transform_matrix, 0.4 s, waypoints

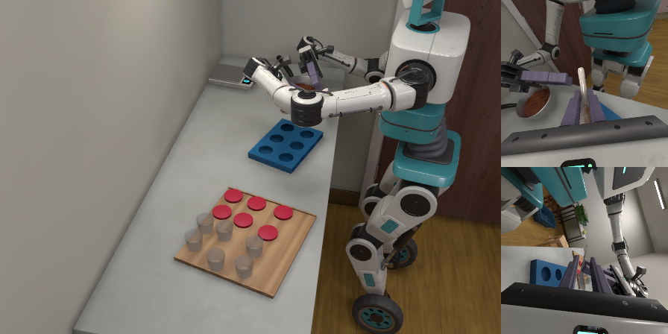R 374 19 184, -45 89 -11, 34 29 89, 27. L 383 87 171, -55 -59 -60, -66 74 -12, 18. Base. Camera -3 1566 1091, 29 -72 -63, -92 -38 1
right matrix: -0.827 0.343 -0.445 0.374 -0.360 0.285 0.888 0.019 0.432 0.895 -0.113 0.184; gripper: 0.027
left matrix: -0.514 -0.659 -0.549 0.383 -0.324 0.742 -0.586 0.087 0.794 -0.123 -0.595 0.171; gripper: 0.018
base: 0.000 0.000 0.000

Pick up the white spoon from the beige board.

right matrix: -0.831 0.334 -0.444 0.346 -0.355 0.295 0.887 0.074 0.428 0.895 -0.127 0.177
left matrix: -0.514 -0.659 -0.549 0.383 -0.325 0.742 -0.586 0.087 0.794 -0.123 -0.595 0.171; gripper: 0.013
